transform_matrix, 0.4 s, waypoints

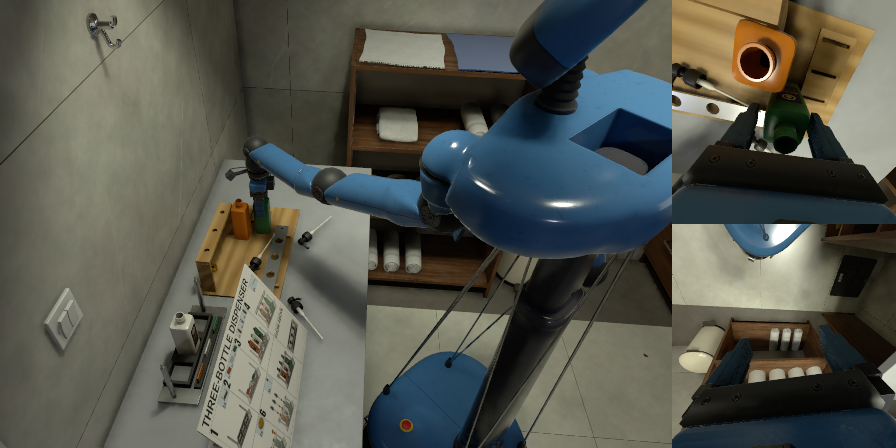R 250 -231 864, 24 -2 -97, 45 89 9, 94. L 730 270 937, 0 0 -100, 75 -66 0, 68. Base. Camera -352 888 1979, 56 -49 -67, -64 -77 2
right matrix: -0.861 0.449 0.239 0.250 0.458 0.889 -0.019 -0.231 -0.221 0.093 -0.971 0.864; gripper: 0.094
left matrix: 0.663 0.748 0.000 0.730 0.748 -0.663 0.000 0.270 0.000 0.000 -1.000 0.937; gripper: 0.068
base: 0.000 0.000 0.000

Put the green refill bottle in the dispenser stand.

left matrix: 0.663 0.748 0.002 0.730 0.748 -0.663 0.000 0.270 0.001 0.001 -1.000 0.936; gripper: 0.037
